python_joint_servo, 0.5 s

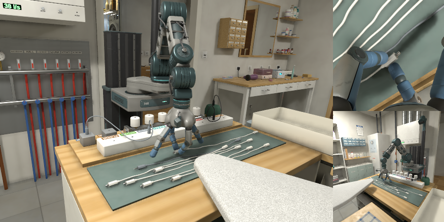R joints -16 37 33 113 0 34 156, 558 -83 821, 0 0 -100, -100 -5 0, 8, tips 0 -14 157, 112 0 148, 0 13 157, -112 0 148. Torso joints 586. Base. Camera 1155 -541 1180, -80 53 -28, 54 84 4
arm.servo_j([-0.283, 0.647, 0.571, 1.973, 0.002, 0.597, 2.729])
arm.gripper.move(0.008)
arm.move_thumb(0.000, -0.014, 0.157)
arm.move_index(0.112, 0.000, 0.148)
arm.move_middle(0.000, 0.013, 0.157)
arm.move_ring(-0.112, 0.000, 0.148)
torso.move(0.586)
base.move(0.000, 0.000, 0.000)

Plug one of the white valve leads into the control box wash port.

arm.servo_j([-0.168, 0.660, 0.426, 1.884, 0.004, 0.842, 2.609])
arm.gripper.move(0.000)
arm.move_thumb(0.000, -0.012, 0.156)
arm.move_middle(0.000, 0.010, 0.156)
arm.move_ring(-0.111, 0.000, 0.148)
